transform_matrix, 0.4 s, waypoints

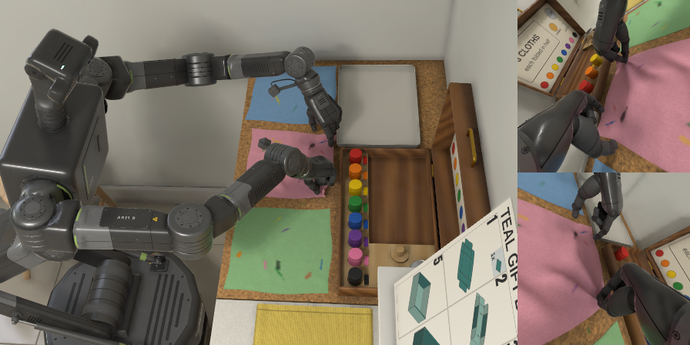R 648 102 14, 8 -8 -99, 71 71 0, 0, tips 11 38 124, 18 43 123, 6 45 63, -10 43 56, -22 42 51. L 652 281 25, 3 3 -100, -64 77 0, 40, tips 15 -9 124, 15 -84 125, 6 -44 74, -10 -40 65, -21 -39 59. Base. Camera 714 -1015 1433, -12 63 -77, 99 10 -8
right matrix: -0.705 0.705 0.077 0.648 0.701 0.709 -0.078 0.102 -0.110 -0.001 -0.994 0.014; gripper: 0.000; thumb: 0.011 0.038 0.124; index: 0.018 0.043 0.123; middle: 0.006 0.045 0.063; ring: -0.010 0.043 0.056; little: -0.022 0.042 0.051
left matrix: -0.767 -0.640 0.032 0.652 -0.640 0.768 0.030 0.281 -0.043 0.002 -0.999 0.025; gripper: 0.040; thumb: 0.015 -0.009 0.124; index: 0.015 -0.084 0.125; middle: 0.006 -0.044 0.074; ring: -0.010 -0.040 0.065; little: -0.021 -0.039 0.059
base: 0.000 0.000 0.000

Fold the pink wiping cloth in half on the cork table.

right matrix: -0.705 0.705 0.078 0.649 0.701 0.709 -0.078 0.101 -0.111 0.000 -0.994 0.012; thumb: 0.018 0.067 0.112; index: 0.023 0.020 0.109; ring: -0.010 0.043 0.055; little: -0.021 0.042 0.051
left matrix: -0.810 -0.586 0.007 0.652 -0.586 0.810 0.007 0.278 -0.010 0.002 -1.000 0.026; gripper: 0.038; thumb: 0.015 -0.010 0.125; index: 0.015 -0.083 0.125; little: -0.021 -0.039 0.058
